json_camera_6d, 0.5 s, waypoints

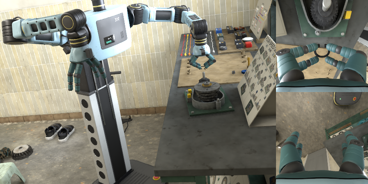R -183 -40 1141, 15 91 38, 62 -38 68, 112, tips 19 -66 131, 19 66 131, -19 66 131, -19 -66 131. L 335 -118 1625, 16 91 38, -99 12 12, 17, tips 19 16 108, 19 -16 108, -19 -15 108, -19 15 108. Base. Camera 677, -16 -91 -37
{"right": {"position": [-0.183, -0.040, 1.141], "rotation": [-0.765, -0.130, 0.631, 0.625, -0.385, 0.679], "gripper": 0.112, "thumb": [0.019, -0.066, 0.131], "index": [0.019, 0.066, 0.131], "middle": [-0.019, 0.066, 0.131], "ring": [-0.019, -0.066, 0.131]}, "left": {"position": [0.335, -0.118, 1.625], "rotation": [-0.069, 0.396, -0.916, -0.985, 0.116, 0.125], "gripper": 0.017, "thumb": [0.019, 0.016, 0.108], "index": [0.019, -0.016, 0.108], "middle": [-0.019, -0.015, 0.108], "ring": [-0.019, 0.015, 0.108]}, "base": [0.000, 0.000, 0.000]}

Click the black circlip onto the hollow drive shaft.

{"right": {"position": [-0.183, -0.039, 1.141], "rotation": [-0.765, -0.130, 0.630, 0.625, -0.386, 0.679], "gripper": 0.112, "thumb": [0.019, -0.066, 0.131], "index": [0.019, 0.066, 0.131], "middle": [-0.019, 0.066, 0.131], "ring": [-0.019, -0.066, 0.131]}, "left": {"position": [0.314, -0.095, 1.465], "rotation": [-0.052, 0.389, -0.920, -0.986, 0.125, 0.109], "gripper": 0.001, "thumb": [0.019, 0.012, 0.106], "index": [0.019, -0.008, 0.103], "middle": [-0.019, -0.009, 0.104], "ring": [-0.019, 0.009, 0.104]}, "base": [0.000, 0.000, 0.000]}
